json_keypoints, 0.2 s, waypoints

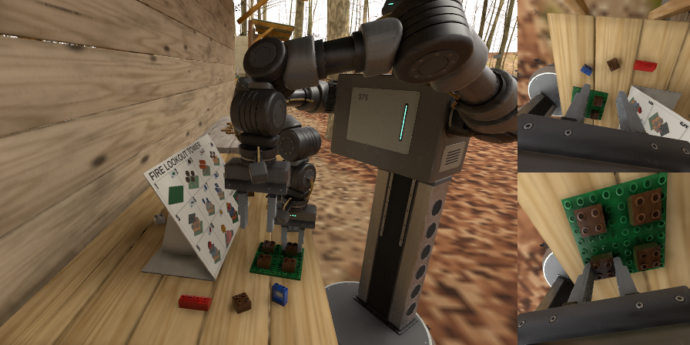R 445 10 789, 0 0 -100, 71 -71 0, 31. L 622 109 964, 0 0 -100, 70 -71 0, 41. Base. Camera 878 508 1237, -51 -79 -34, -84 54 1
{"right": {"points": [444.7, 9.9, 909.3, 426.7, 27.5, 789.3, 462.4, -8.2, 789.3]}, "left": {"points": [621.5, 109.1, 1083.6, 643.1, 87.2, 963.7, 600.7, 130.4, 963.4]}, "base": [0.0, 0.0, 0.000]}

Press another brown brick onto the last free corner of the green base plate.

{"right": {"points": [443.7, 10.8, 908.1, 436.4, 17.5, 788.1, 450.6, 3.4, 788.1]}, "left": {"points": [621.6, 109.0, 1083.5, 643.2, 87.1, 963.6, 600.8, 130.3, 963.4]}}
